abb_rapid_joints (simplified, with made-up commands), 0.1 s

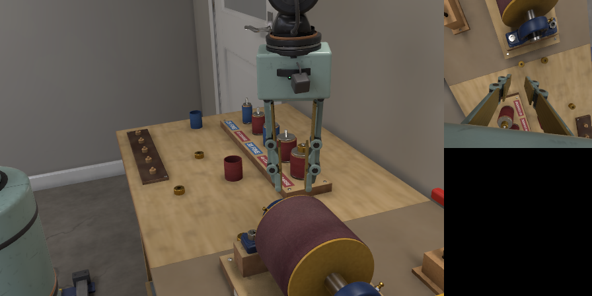R joints 114 31 111 1 38 -90, -251 -637 901, 1 0 -100, 42 91 0, 41. Torso joints 19. Base. Camera -930 -315 1300, 88 -24 -41, -29 -95 -6
MoveAbsJ [114.0,30.8,111.3,0.7,37.9,-89.7], v10, fine, tool0;
g_MoveTo 40.9;
Set_torso [19.5];
Set_base [0.0,0.0,0.0];

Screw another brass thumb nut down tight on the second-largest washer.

MoveAbsJ [114.9,30.8,111.9,-0.1,37.1,-98.5], v80, fine, tool0;
Set_base [-0.2,0.0,0.0];
